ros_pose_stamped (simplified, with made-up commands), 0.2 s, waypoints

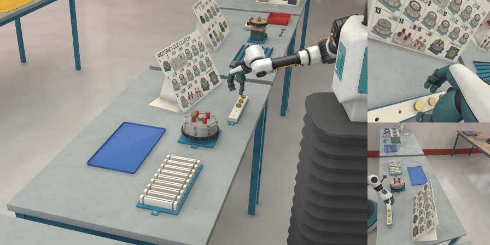R 362 -561 116, -4 0 -100, 57 -82 -2, 45, tips 15 17 124, 24 77 125, 6 77 125, -10 40 66, -21 39 60. Base. Camera 482 1543 1054, 5 -88 -47, -100 -6 1
pose: {position: {x: 0.3625, y: -0.5607, z: 0.1164}, orientation: {x: -0.954, y: -0.298, z: 0.018, w: 0.006}}
gripper: {position: 0.0454}
thumb: {thumb_x: 0.0148, thumb_y: 0.0166, thumb_z: 0.1239}
index: {index_x: 0.0236, index_y: 0.0770, index_z: 0.1255}
middle: {middle_x: 0.0061, middle_y: 0.0770, middle_z: 0.1255}
ring: {ring_x: -0.0097, ring_y: 0.0399, ring_z: 0.0660}
little: {little_x: -0.0209, little_y: 0.0392, little_z: 0.0599}
base: {forward: 0.0000, left: 0.0000, turn_left: 0.000}

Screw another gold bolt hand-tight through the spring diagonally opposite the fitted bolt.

pose: {position: {x: 0.3459, y: -0.5839, z: 0.0908}, orientation: {x: -0.942, y: -0.335, z: 0.001, w: 0.002}}
gripper: {position: 0.0453}
thumb: {thumb_x: 0.0142, thumb_y: 0.0163, thumb_z: 0.1240}
index: {index_x: 0.0244, index_y: 0.0773, index_z: 0.1253}
middle: {middle_x: 0.0054, middle_y: 0.0767, middle_z: 0.1254}
little: {little_x: -0.0206, little_y: 0.0392, little_z: 0.0600}
base: {forward: -0.0001, left: 0.0000, turn_left: 0.000}
